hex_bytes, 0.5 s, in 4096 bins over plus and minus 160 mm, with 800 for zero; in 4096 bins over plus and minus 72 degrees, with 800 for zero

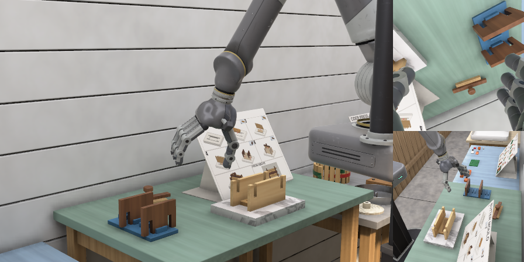R 18 327 1455, -28 94 18, -93 -23 -29, 130, tips 0 -78 176, 30 75 178, 0 76 178, -30 76 178. Base. Camera 533, 0 17 99, 100 0 0

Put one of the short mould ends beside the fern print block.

A0DCCCB1186E7CF520252800800800800800800800800800800800800800800800
